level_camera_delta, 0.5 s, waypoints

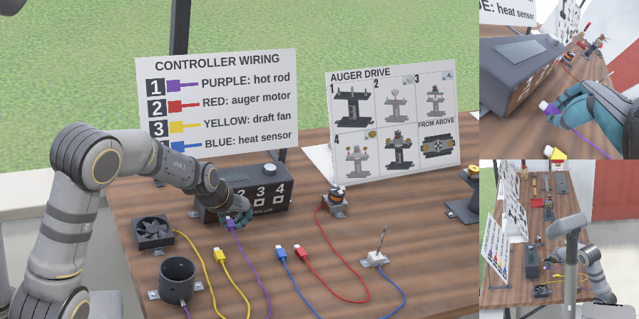R 85 922 1063, -7 98 20, 94 0 35, 13, tips 13 27 105, 17 52 105, 4 52 105. Base. Camera 976, 6 57 82, 99 -11 0

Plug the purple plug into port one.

R490500517500500500487t501516495i500489496m500494498 B500500500
